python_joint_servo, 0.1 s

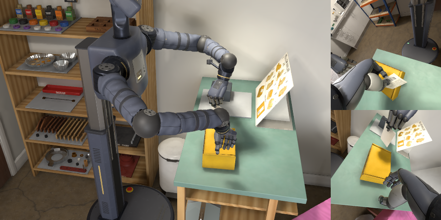R joints 86 47 -102 95 103 -51 -36, 521 -159 1002, -4 -14 -99, 22 97 -14, 34, tips 15 22 124, 21 71 125, 4 72 125, -13 72 122, -28 75 109. L joints 71 37 -73 102 96 -84 -58, 458 103 1051, 12 19 -97, 47 85 23, 0, tips 15 -43 124, 16 -54 125, 7 -45 63, -10 -42 56, -22 -42 51. Torso joints 809. Base. Camera 648 -1350 1951, -25 81 -54, 96 28 -2
right.servo_j([1.504, 0.815, -1.784, 1.666, 1.801, -0.885, -0.625])
right.gripper.move(0.034)
right.move_thumb(0.015, 0.022, 0.124)
right.move_index(0.021, 0.071, 0.125)
right.move_middle(0.004, 0.072, 0.125)
right.move_ring(-0.013, 0.072, 0.122)
right.move_little(-0.028, 0.075, 0.109)
left.servo_j([1.248, 0.649, -1.283, 1.776, 1.681, -1.468, -1.004])
left.gripper.move(0.000)
left.move_thumb(0.015, -0.043, 0.124)
left.move_index(0.016, -0.054, 0.125)
left.move_middle(0.007, -0.045, 0.063)
left.move_ring(-0.010, -0.042, 0.056)
left.move_little(-0.022, -0.042, 0.051)
torso.move(0.809)
base.move(0.000, 0.000, 0.000)

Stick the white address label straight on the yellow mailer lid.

right.servo_j([1.504, 0.816, -1.784, 1.666, 1.801, -0.884, -0.625])
right.move_middle(0.004, 0.071, 0.125)
left.servo_j([1.291, 0.498, -1.341, 1.722, 1.635, -1.558, -1.174])
left.move_thumb(0.016, -0.053, 0.120)
left.move_index(0.017, -0.045, 0.122)
left.move_ring(-0.011, -0.042, 0.056)
left.move_little(-0.021, -0.041, 0.052)
